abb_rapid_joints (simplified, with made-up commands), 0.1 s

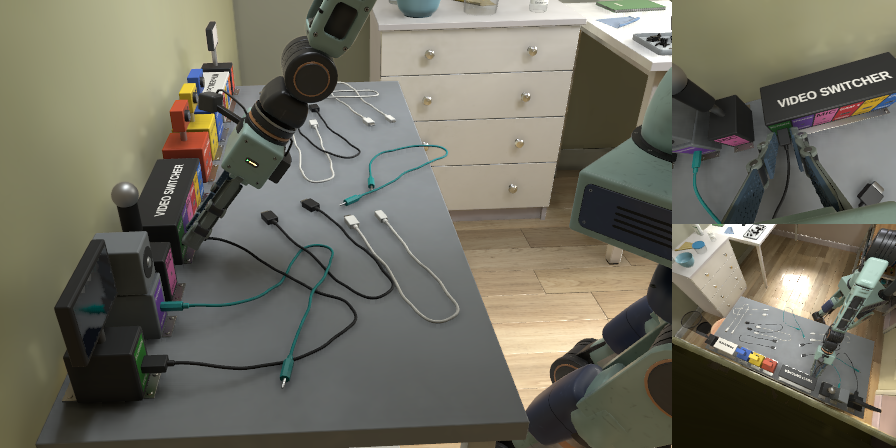R joints -34 45 6 106 -18 -7 7, 516 424 849, 40 44 -80, 74 -67 0, 24. Torso joints 359. Base. Camera -175 813 1313, 62 -59 -51, -70 -71 -2
MoveAbsJ [-33.7,45.4,6.3,105.7,-18.1,-7.2,7.4], v10, fine, tool0;
g_MoveTo 24.0;
Set_torso [359.0];
Set_base [0.0,0.0,0.0];

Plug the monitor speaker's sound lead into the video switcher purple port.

MoveAbsJ [-33.4,44.2,6.6,106.6,-18.2,-6.9,7.4], v50, fine, tool0;
g_MoveTo 32.8;
